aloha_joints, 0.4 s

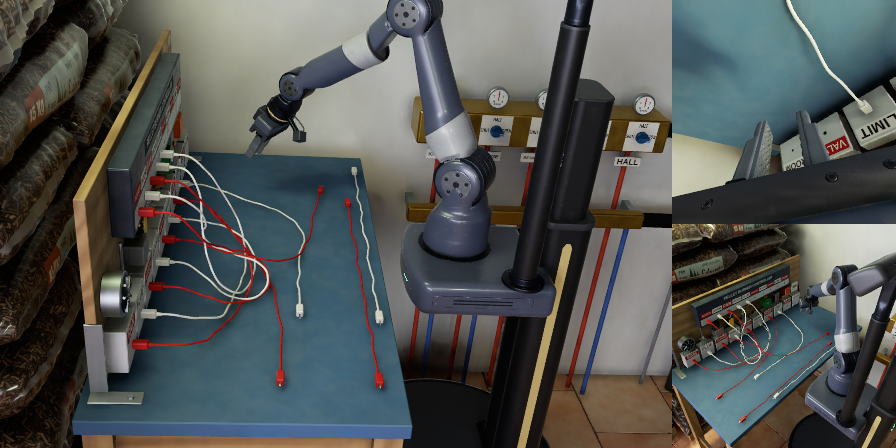R joints 29 30 94 0 26 1, 526 -256 126, 44 -24 -86, 49 87 1, 28. Torso joints 484. Base. Camera 448 1558 900, -7 -88 -47, -100 4 6
[0.503, 0.522, 1.634, -0.003, 0.457, 0.019, 0.25, 0.484, 0.000, 0.000, 0.000]

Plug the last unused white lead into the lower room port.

[0.622, 0.437, 1.759, -0.218, 0.441, 0.367, 0.25, 0.484, 0.000, 0.000, 0.000]
